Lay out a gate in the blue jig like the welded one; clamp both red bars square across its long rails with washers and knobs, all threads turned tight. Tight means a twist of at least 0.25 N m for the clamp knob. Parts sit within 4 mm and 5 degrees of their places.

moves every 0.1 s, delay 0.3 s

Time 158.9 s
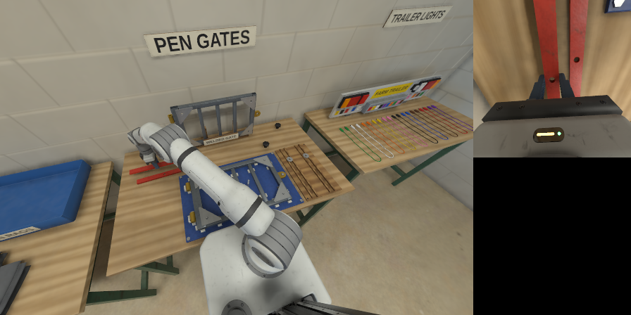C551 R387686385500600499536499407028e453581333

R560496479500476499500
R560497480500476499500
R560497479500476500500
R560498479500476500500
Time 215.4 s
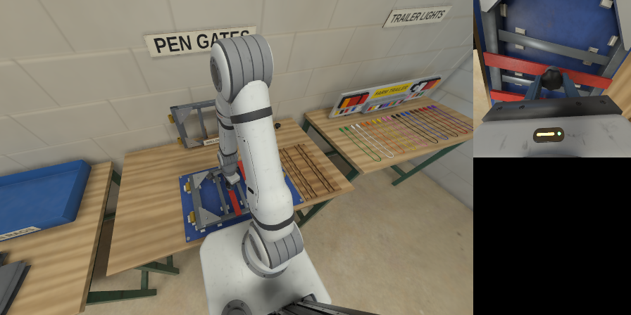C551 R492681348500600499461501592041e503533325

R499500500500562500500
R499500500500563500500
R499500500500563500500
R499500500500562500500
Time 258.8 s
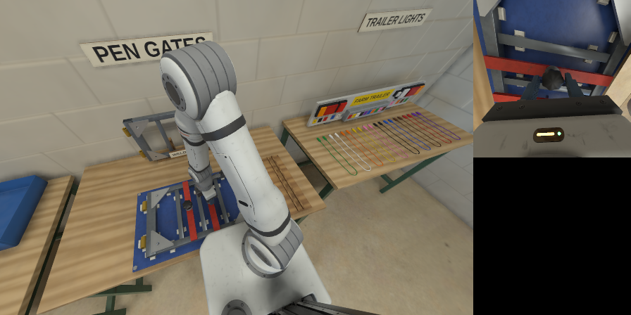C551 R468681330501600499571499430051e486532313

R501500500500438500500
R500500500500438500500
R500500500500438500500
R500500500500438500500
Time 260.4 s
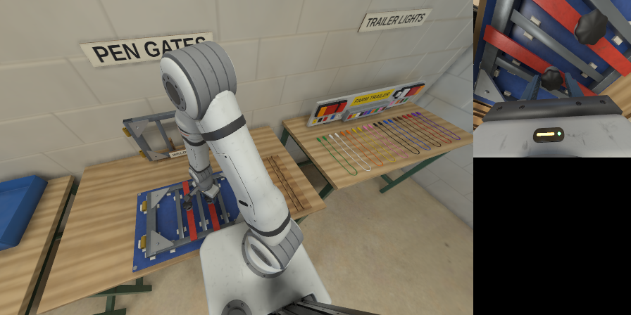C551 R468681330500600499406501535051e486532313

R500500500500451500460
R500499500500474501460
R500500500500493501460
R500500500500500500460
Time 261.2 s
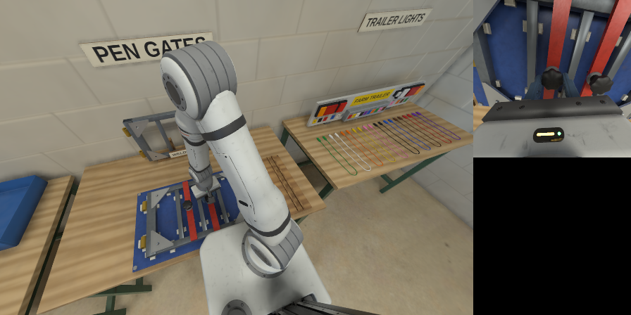C551 R468681330500600499414500449040e486532313

R500500500500555500500
R500500499500562500500
R500500499500563500500
R500500499500562500500
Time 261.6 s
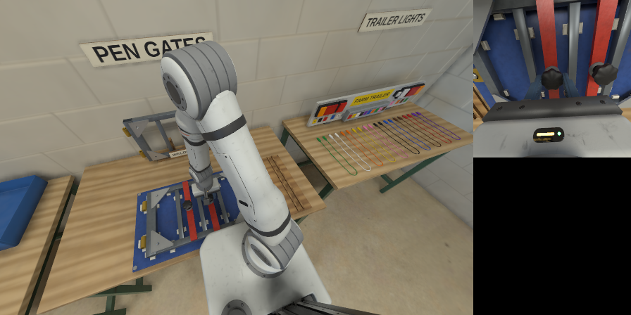C551 R468681330500600499400500490040e486532313

R499500499500562500500
R499500500500562500500
R499500500500562500500
R499500500500563500500
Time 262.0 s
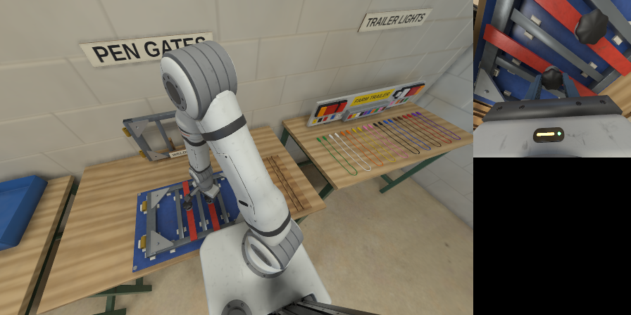C551 R469681330500600500422500563040e486532313

R499500500499563500500
R499500500499562500500
R499500500500562500500
R499500500500562500500
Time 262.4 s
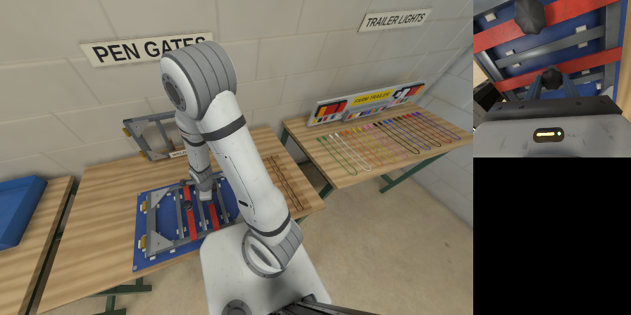C551 R469681330500600500512500599040e486532313

R499500501500563501500
R499500501500563501500
R499500501500562500500
R499500501500562501500
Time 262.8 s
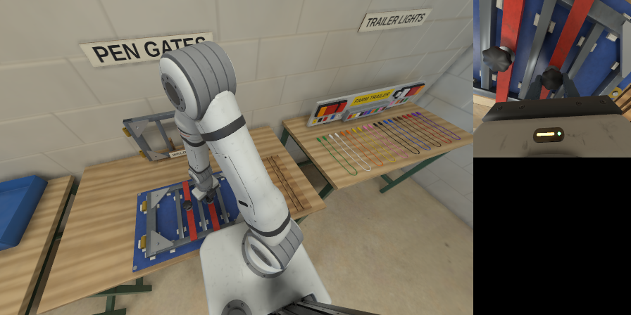C551 R469681330501600500584499554040e486532313

R499500501500562501500
R500500501500563501500
R500500501500563500500
R500500501500562500500
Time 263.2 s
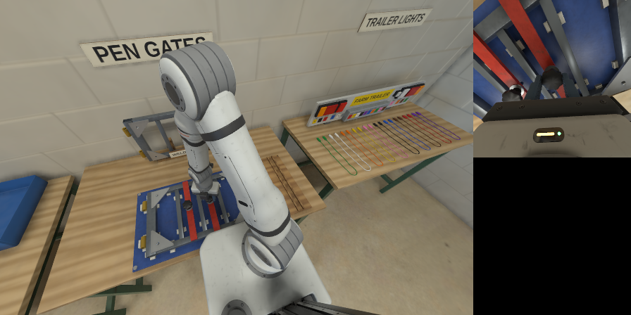C551 R468681330501600499595499468040e486532313

R500500501500562500500
R500500501501562500500
R500500501501562500500
R500500501500562500500
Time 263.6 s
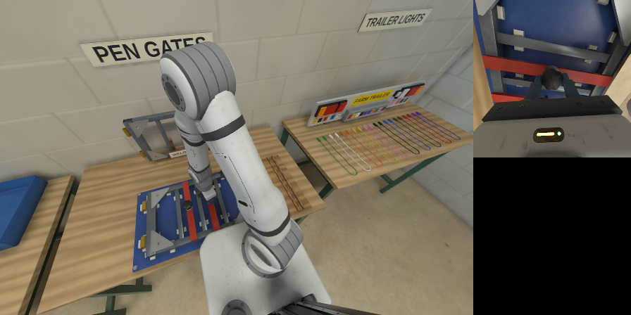C551 R468681330501600499535499406040e486533313

R500500500500549500500
R500500500500526500500
hold
hold
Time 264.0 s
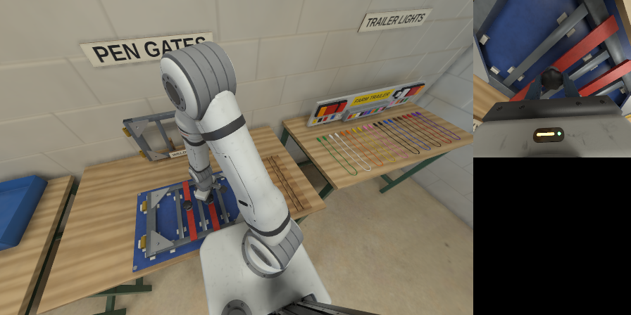C551 R468681330500600499455499411040e486533313

hold
R500500500500500500511
hold
hold
hold
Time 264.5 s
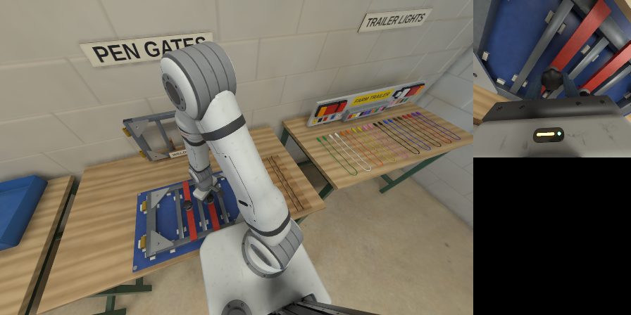C551 R468681330500600499449499414040e486533313

R500500500500486500500
R500500500500463500500
R500500500501445500500
R500500500501439500500
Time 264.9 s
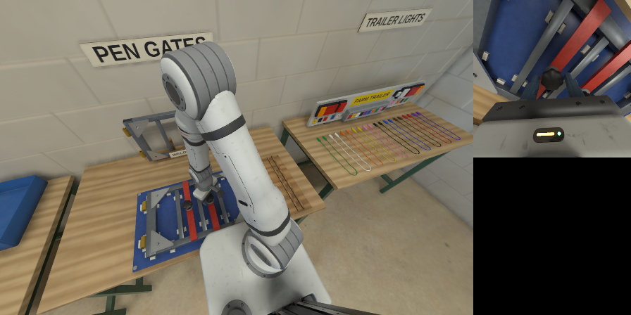C551 R468681330500600499450499413051e486533313

R500500500500438500500
R501500500500438500500
R501500500500438500500
R500499499500438500500
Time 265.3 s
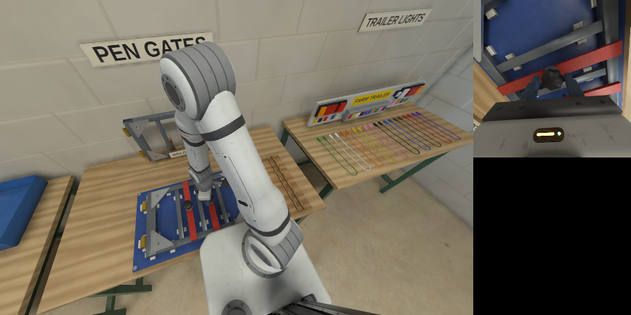C551 R468681330500600500524500403051e485533313

R500499500500437500500
R500500500500437500500
R500500500500438500500
R500500500500438499500
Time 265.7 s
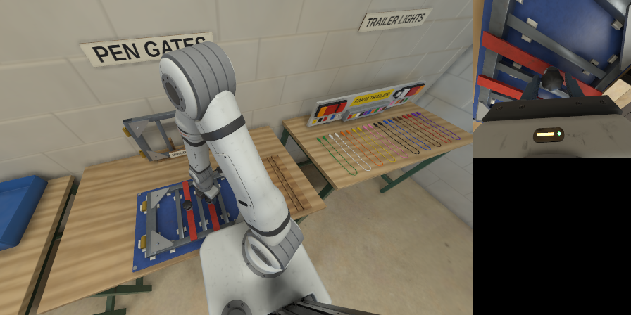C551 R468681330500600500590500457051e486532313

R500500500500438500500
R500500500500438500500
R500500500500438500500
R500500500500437500500
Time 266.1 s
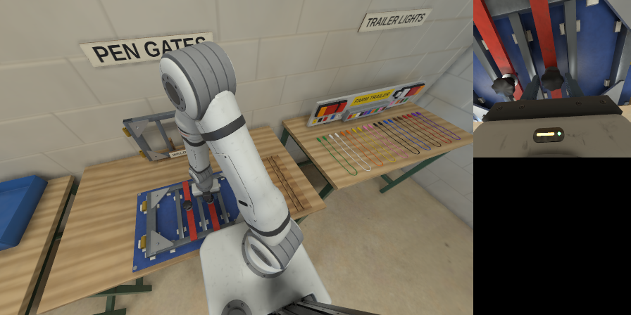C551 R468681330501600500590500544051e485533313

R500500500500438500500
R501500500500438500500
R500499500500438500500
R500499500500438500500
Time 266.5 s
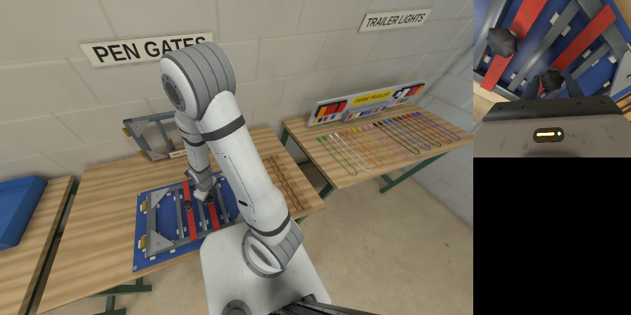C551 R468681330500600499533501594051e485533313

R500500500500438500500
R500500500500437500500
R500500500500437500500
R500500500500438501500
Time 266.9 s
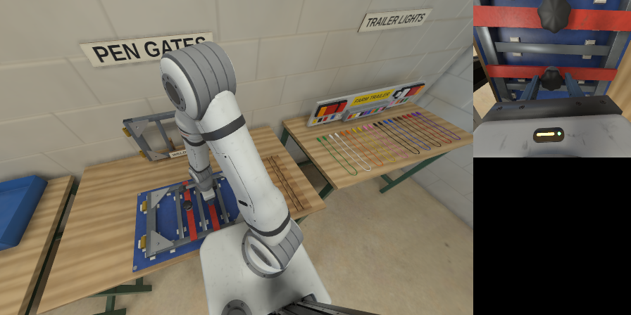C551 R468681330500600499439501579051e486533313

R500500500500438501500
R500500500500438500500
R500499500501451500460
R500500500500475500460
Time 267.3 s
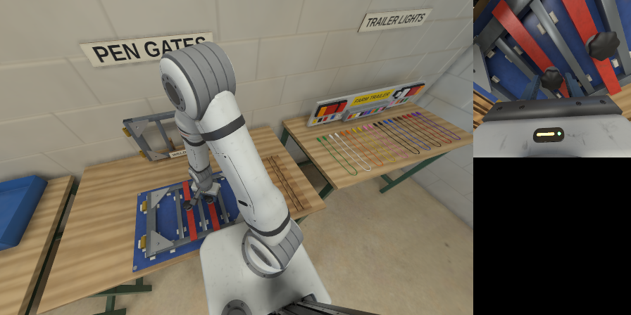C551 R468681330500600499400500502051e486533313

R500500500500493500460
R500500500500499500460
R500500500500500500460
R500500500500501500490
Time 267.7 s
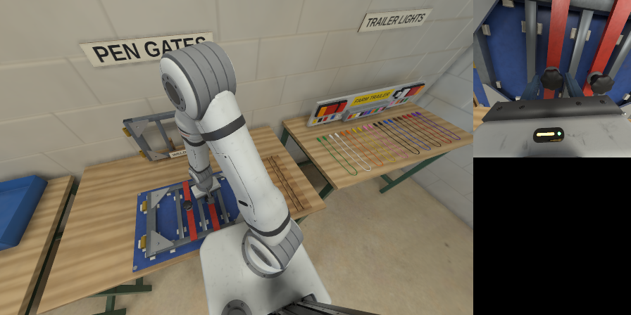C551 R468681330501600499414500449044e485533313

R500500500500514500490
R500500500500537500490
R500500500500555500500
R500500500500561500500
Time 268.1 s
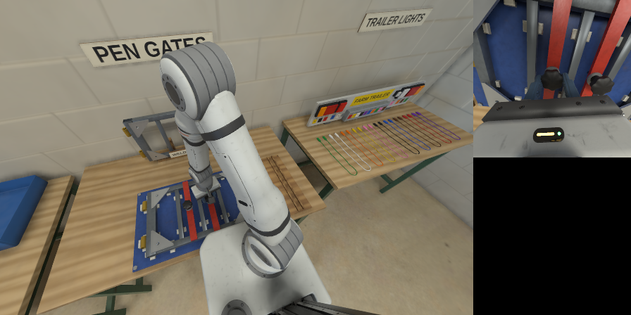C551 R468681330501600499413500450041e485533313

R500500500500562500500
R499500500500562500500
R499500500500563500500
R499500500500562500500
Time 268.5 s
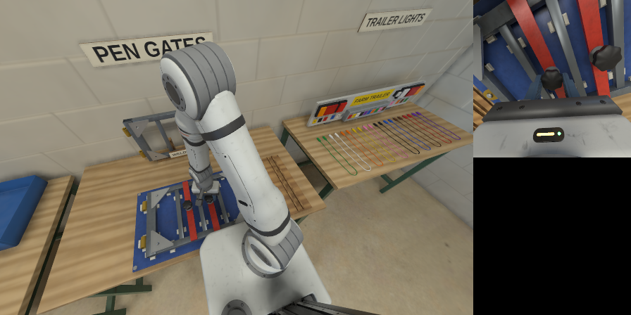C551 R468681330500600499403501523041e485533313

R499500500500562500500
R499500500500562500500
R499500500500563500500
R499500500500563500500
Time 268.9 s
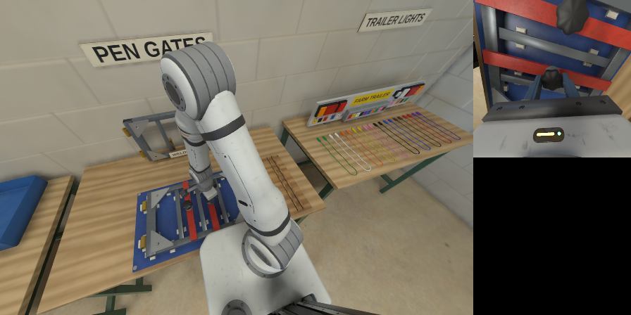C551 R468682330500600499447501585041e485533313

R499500500500562500500
R499500500500562500500
R499500501500562500500
R499500501500562500500
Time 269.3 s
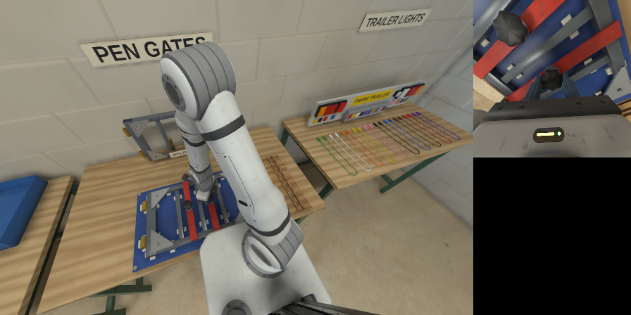C551 R469682330500600500543500590041e485533313

R499500501500563500500
R499500501500563500500
R499500501500562500500
R500500501500562500500
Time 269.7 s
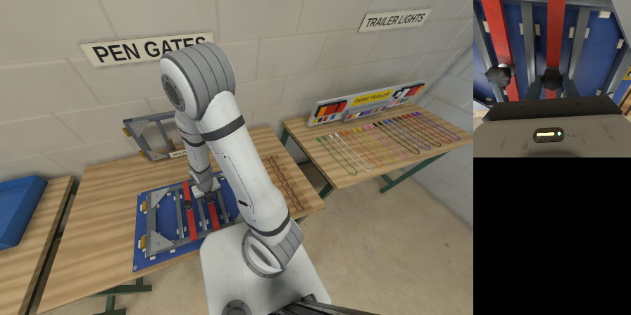C551 R468682330501600500597500523041e485533313

R500500501500562500500
R500500501500562500500
R500500501500563500500
R500500501500563500500
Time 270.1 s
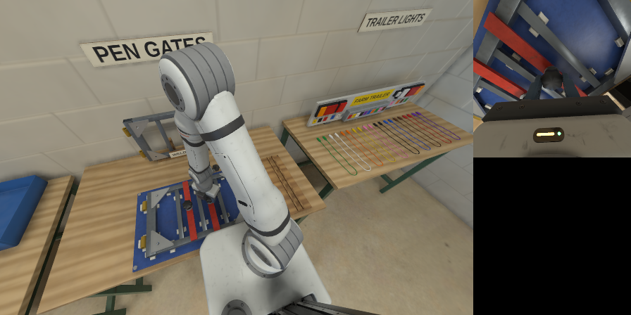C551 R468682330501600500579499439041e485533313

R500500501500562500500
R500500500500562500500
R500500500500549500500
R500500500500526500500
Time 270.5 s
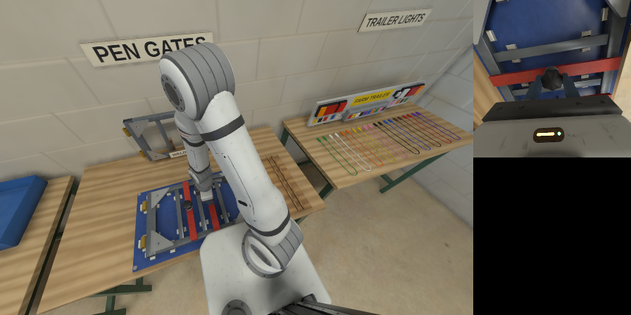C551 R468682330501600499502499400041e485533313

hold
hold
hold
R500500500500500500510
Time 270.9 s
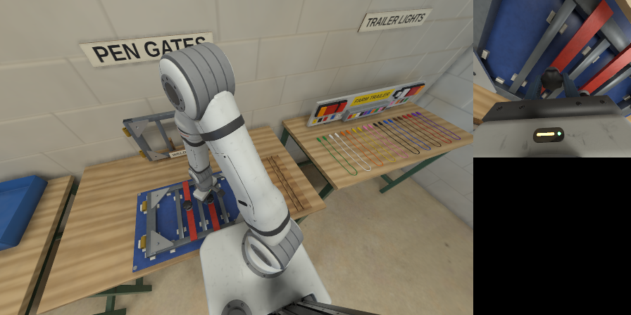C551 R468682330501600499449500414041e485533313

hold
hold
hold
R500499500500487500500
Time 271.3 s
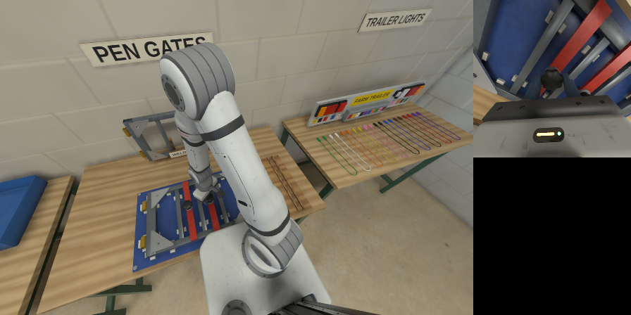C551 R468682330501600499449500414050e485533313

R500499500500464500500
R500500500500447500500
R500500500500441500500
R500500500500440500500
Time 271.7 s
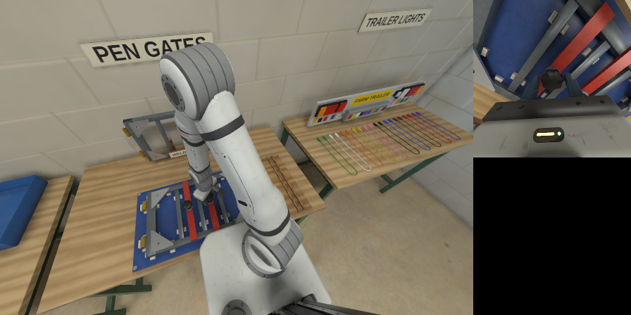C551 R468682330501600499460500408051e485533313

R500500500500440500500
R500500500500440500500
R500500500500440500500
R501499500500440500500
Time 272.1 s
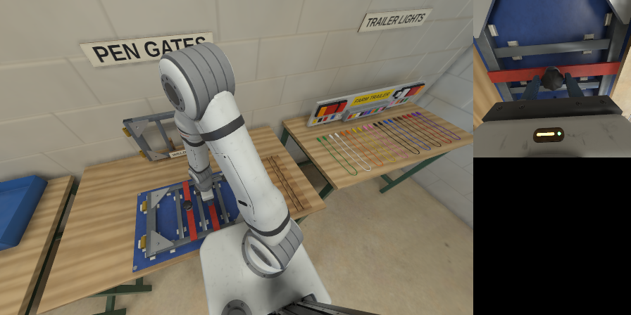C551 R468682330501600500551499414051e485533313

R501499499500440500500
R500500500500440500500
R500500500500440500500
R500500500500441500500
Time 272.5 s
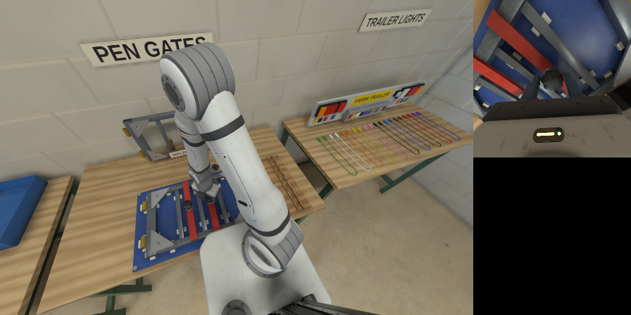C551 R468682330500600500598500483051e485533313

R500500500500441499500
R500500500500440499500
R500500500500440500500
R500500500500440500500
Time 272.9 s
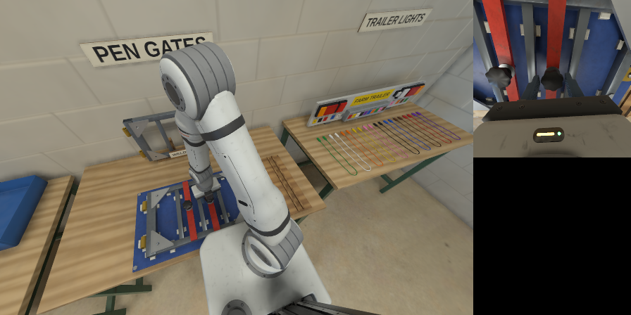C551 R468682330500600500578500562051e485533313

R501500500500440500500
R500500500500453500460
R500500500500476500460
R500499500500493500460
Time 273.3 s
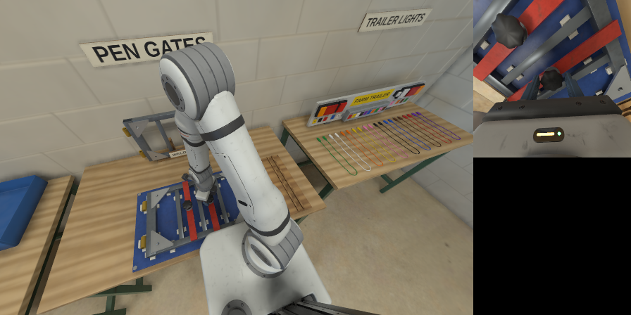C551 R468682330500600500503500600051e485533313

R500499499500499500460
R500499500500500500460
hold
R500499500500513500500
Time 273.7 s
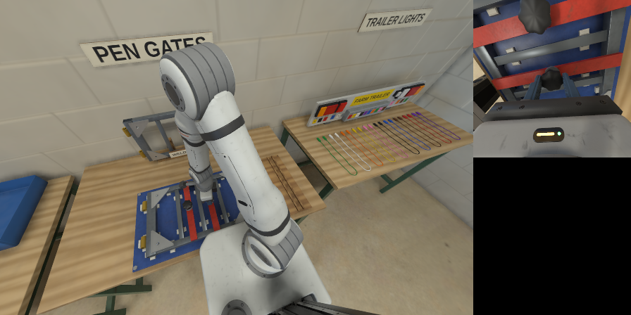C551 R468682330500600499482501598041e485533313

R500499500500534500500
R500499500500550500500
R500499500500556500500
R500499500500557500500
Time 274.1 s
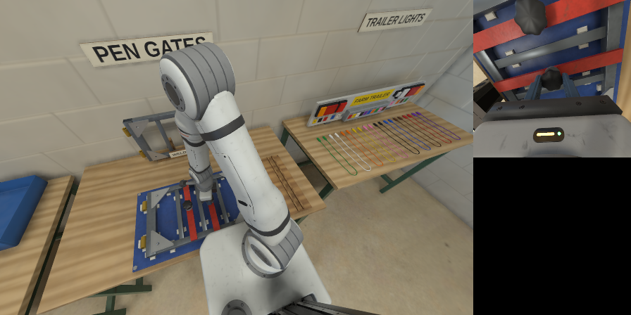C551 R468682330500600499503501600041e485533313

R500499500500557500500
R500499500500557500500
R500499500500557500500
R500499500500557500500
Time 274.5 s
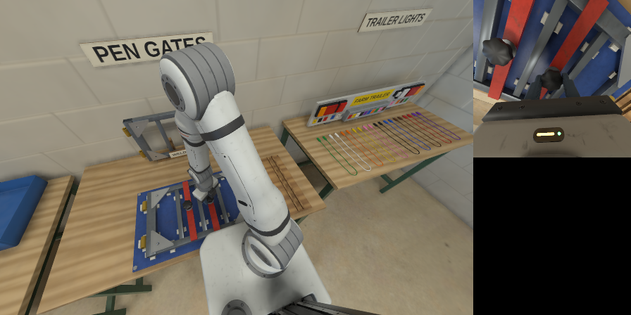C551 R468682330500600499574500567041e485533313

R500499500500557500500
R500499500500557500500
R500499500500557500500
R500499500500555500500
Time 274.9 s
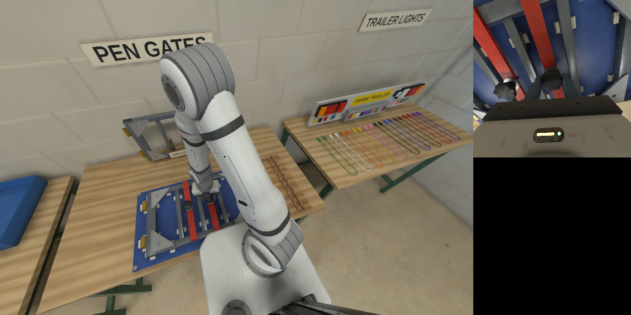C551 R468682330500600499600499492041e485533313

R499499500500552500500
R499499500500548500500
R499499500500544500500
R499499500500534500500
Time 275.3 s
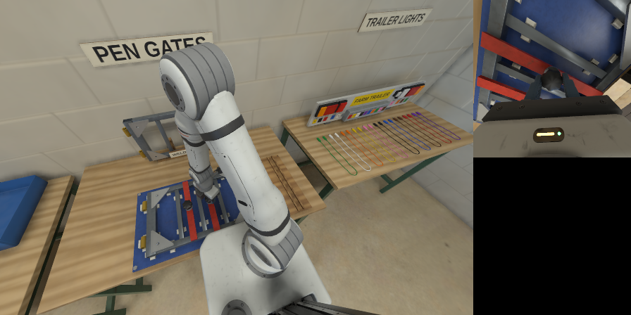C551 R468682330501600499566499425041e485533313

R499499500500518500500
hold
hold
R499499500500502500511
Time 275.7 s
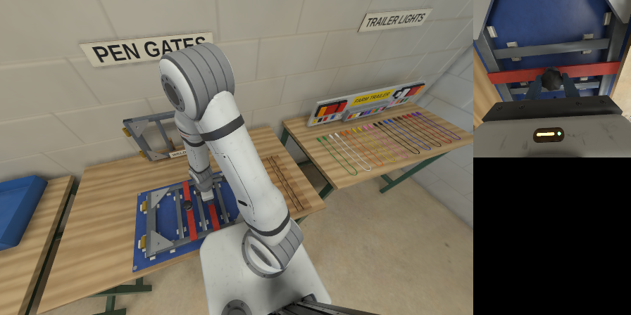C551 R468682330501600499527499404041e485533313

hold
hold
hold
R501499500
R501492500
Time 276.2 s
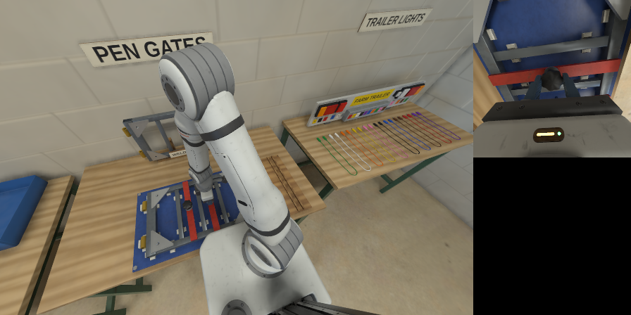C551 R468682330501600499526499403050e485533313

R501483500
R502466501
R506453503
R516446509
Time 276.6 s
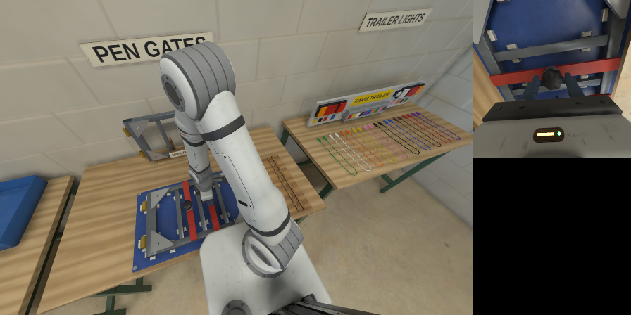C551 R468680330501600499525499403052e488531311

R528448516500500500528
R542463524
R552481529
R559494530
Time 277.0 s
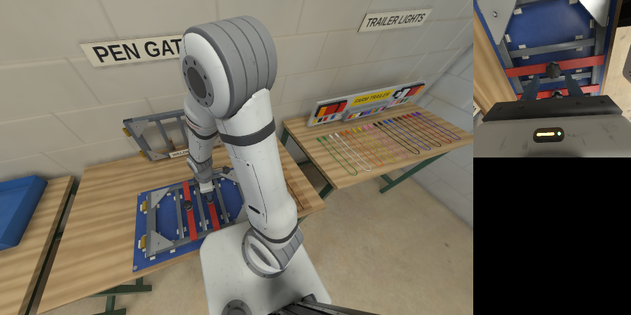C551 R473661333500600500525500403052e506520297

R561499529
R564501525
R565501522
R566501518
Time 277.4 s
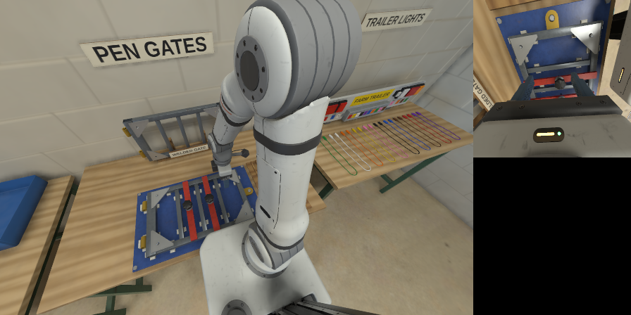C551 R491653342499600499525499403079e515518294

R567501514
R568501509
R569501506
R569501502
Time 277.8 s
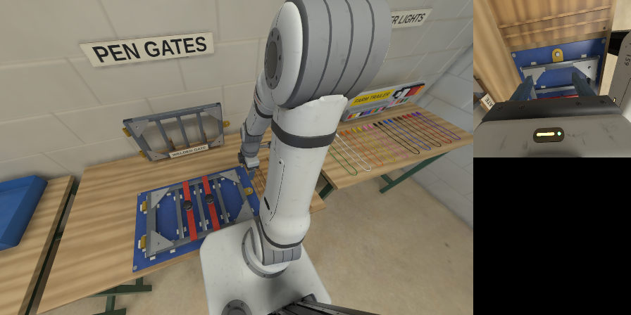C551 R520653352499600499525500403080e525518298

R568501499
R568501495
R567501492
R562502491
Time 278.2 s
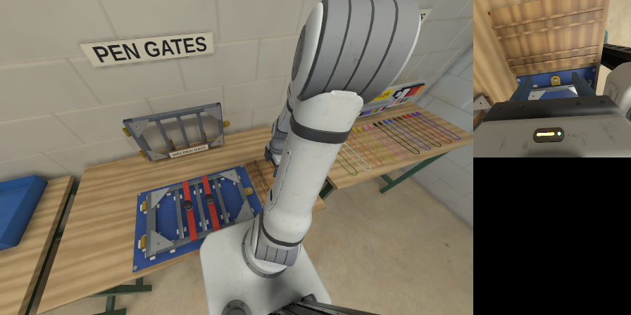C551 R544653354499600500525500403080e532519300

R554501491
R538501494
R523501496
R511501498
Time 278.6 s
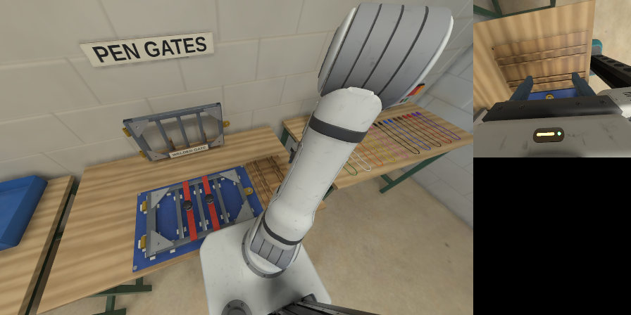C551 R573653351499600500525500403080e544521302

R504501500
hold
hold
hold
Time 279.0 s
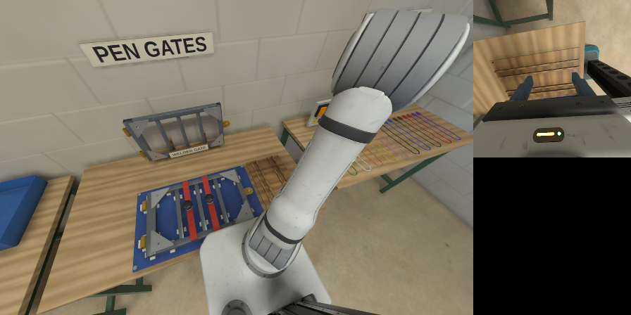C551 R582653349499600500525500403080e547522302

hold
hold
hold
hold
